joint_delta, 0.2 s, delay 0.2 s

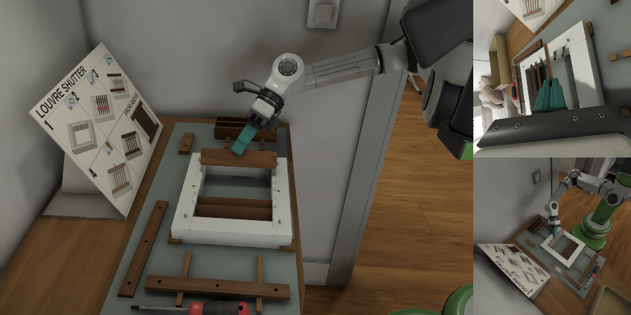R joints 111 85 -109 108 -56 45 -10, 677 -239 106, 54 50 -68, -6 -78 -62, 5. Torso joints 361. Base. Camera 706 558 617, -3 -83 -56, -100 2 2

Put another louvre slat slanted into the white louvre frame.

R497454476520506479510495 B500500500
